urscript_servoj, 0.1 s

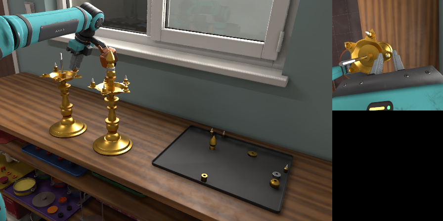R joints 16 -5 93 24 92 90, 605 -61 279, 11 39 -91, 97 -26 0, 27. Base. Camera -474 -572 622, 90 9 -42, 13 -99 6
servoj([0.2785, -0.0887, 1.6157, 0.4189, 1.6115, 1.5713])
rq_move(194)
set_base([0.000, 0.000, 0.0000])

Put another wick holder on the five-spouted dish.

servoj([0.2923, -0.0812, 1.5588, 0.4203, 1.6561, 1.5952])
set_base([0.000, 0.000, 0.0001])
